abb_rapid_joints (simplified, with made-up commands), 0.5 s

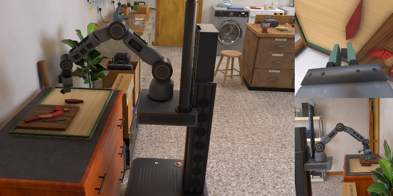R joints -3 42 87 -22 45 -9, 611 -20 101, 16 -25 -95, -42 86 -30, 18. Torso joints 444. Base. Camera 47 1514 755, 5 -91 -41, -100 -7 1
MoveAbsJ [-3.0,41.7,86.8,-21.6,44.7,-8.8], v10, fine, tool0;
g_MoveTo 18.5;
Set_torso [443.9];
Set_base [0.0,0.0,0.0];

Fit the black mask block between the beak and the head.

MoveAbsJ [-2.3,42.3,84.3,-2.5,47.8,7.2], v200, fine, tool0;
g_MoveTo 14.8;
